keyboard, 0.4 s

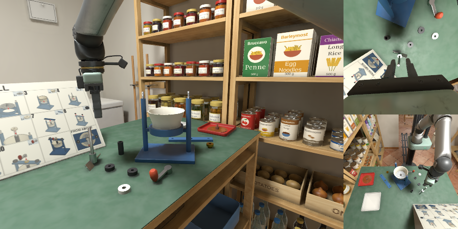R -228 117 553, 0 100 3, 35 3 -94, 28. Base. Camera 292, 0 22 97, 100 2 0

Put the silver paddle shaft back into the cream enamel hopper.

> a30 f17 w1 k2
